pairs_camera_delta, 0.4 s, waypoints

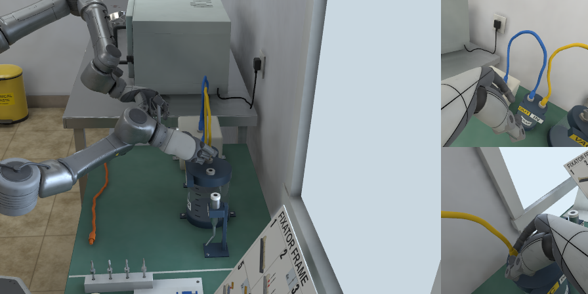R -33 9 1491, 54 20 81, 72 38 -58, 2, tips 18 40 122, 18 66 123, 7 49 68, -11 47 60. L -183 -80 1619, 53 84 -10, -63 31 -72, 14, tips 16 -29 122, 17 -73 124, 7 -47 80, -11 -44 71. Base. Camera 919, 4 -88 -48

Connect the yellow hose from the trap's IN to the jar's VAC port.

R: position x=+0 y=+4 z=+2 rotation rx=-0.2 ry=-0.2 rz=+0.4 grip=-2 thumb thumb_x=+4 thumb_y=+16 thumb_z=-7 index index_x=+3 index_y=-16 index_z=-7 middle middle_x=+0 middle_y=+0 middle_z=+0 ring ring_x=+0 ring_y=+0 ring_z=+0 | L: position x=+0 y=+0 z=+0 grip=+1 thumb thumb_x=+0 thumb_y=+0 thumb_z=+0 index index_x=+0 index_y=-1 index_z=+0 middle middle_x=+0 middle_y=+0 middle_z=+0 ring ring_x=+0 ring_y=+0 ring_z=-1 | base forward=+0 left=+0 turn_left=+0.0
